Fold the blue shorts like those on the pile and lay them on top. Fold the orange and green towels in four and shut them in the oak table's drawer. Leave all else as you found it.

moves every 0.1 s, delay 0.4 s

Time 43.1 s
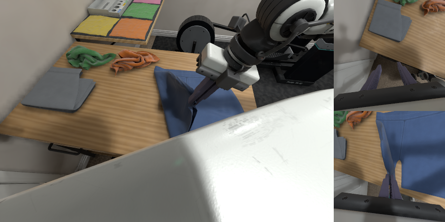C561 R520582310466594505593534486004e618518301 L377565285494598517594500535058e370514201 E480560

hold
hold
hold
hold
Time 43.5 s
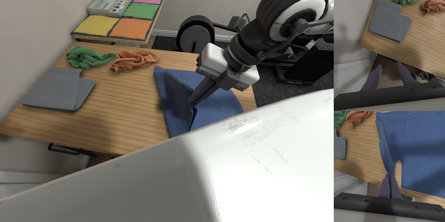C561 R520582310466594505593534486004e618518301 L377565285494598517594500535058e370514201 E480560

hold
hold
hold
hold
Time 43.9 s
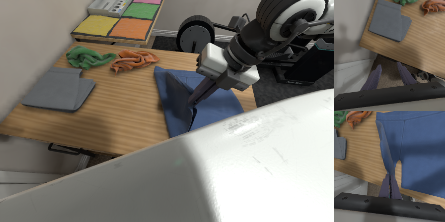C561 R520582310466594505593534486004e618518301 L377565285494598517594500535058e370514201 E480560

hold
hold
hold
hold
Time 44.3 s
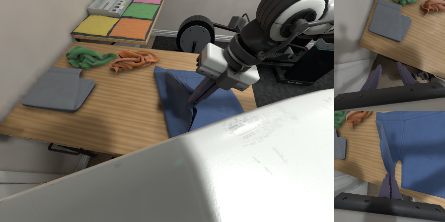C561 R520582310466594505593534486004e618518301 L377565285494598517594500535058e370514201 E480560

R499500500 B500500499
L500500501
L501500502 B500500498
B500500497
R499500500 L501500502500501500500 B500500495
R498500500 L501500502 B500500495
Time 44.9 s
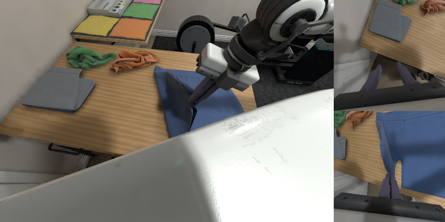C561 R520582310466594505593534486004e618517301 L377565285494598517594500535058e370514201 E480560

R497500500501499500500 L501500502 B500500494
R497500500 B500500493
R497499500500498500500 L501500501 B500500492
R496499501 L501500501 B500500492
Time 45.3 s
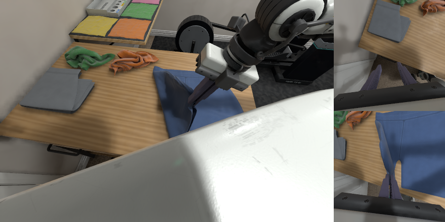C561 R520582310466594505593534486004e618517302 L377565286494598517594500534058e370514202 E480560

R495500501500499500500 L501500502 B500500492
R495500501500498500500 L501500502500501500500 B500500491
R494500501e496493504 L501500502 B500500489
R494500500500498501500 L501500502 B500500488
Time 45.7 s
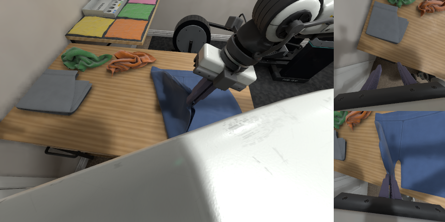C561 R519582310466594505593534488004e616517303 L377565287494598517594500534058e370513203 E480560

R494500501 L501500502 B500500488
R493500501500498500500 B500500487
R492500501500497500500 L501500501 B500500486
R492500500500497500500 L501500501500501500500 B500500486
